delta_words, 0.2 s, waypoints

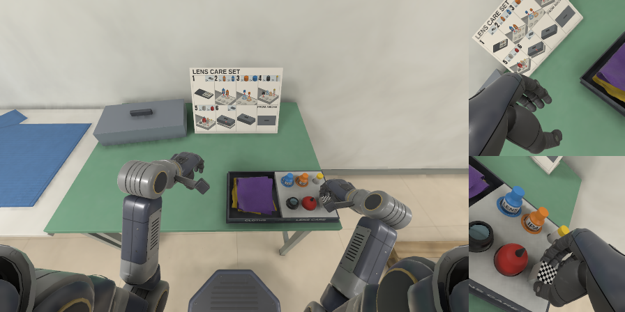R 323 602 277, 0 100 2, -3 -2 100, 27, tips 15 24 124, 21 66 126, 4 67 126, -13 60 122, -28 62 109. L -123 496 304, 2 100 9, -26 9 -96, 44, tips 15 -17 124, 21 -76 125, 4 -77 125, -12 -77 122, -28 -79 109. Base. Head 0 52. Camera 1498, 0 78 62, 100 0 0

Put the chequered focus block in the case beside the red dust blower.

R left 1 down 4 close 14t501515496i500489497m500496499r500501500 L right 0 tipaway 0 open 1t500500500i500500500m500500500r500500500l500500500 B500500500 E500499
